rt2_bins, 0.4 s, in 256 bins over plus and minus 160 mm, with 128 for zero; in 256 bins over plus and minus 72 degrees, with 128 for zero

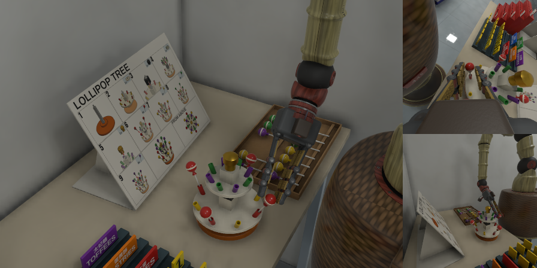R 298 75 114, -14 71 -69, 77 52 38, 27. Base. Camera -51 712 788, 53 -61 -59, -76 -65 0

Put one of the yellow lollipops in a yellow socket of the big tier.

0 127 125 135 128 128 128 177 128 128 128
